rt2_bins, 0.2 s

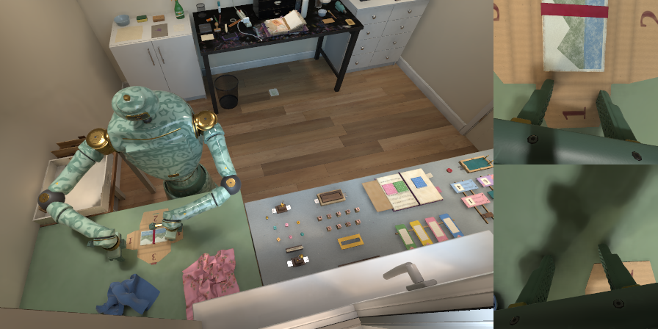R 509 -272 14, 5 -12 -99, -99 -11 -3, 57. L 461 -26 16, -8 -26 -96, -97 24 2, 56. Base. Camera 918 303 1203, -54 8 -84, 20 98 -4

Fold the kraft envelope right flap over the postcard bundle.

0 128 128 128 128 128 128 122 128 128 128 128 128 128 125 128 128 128
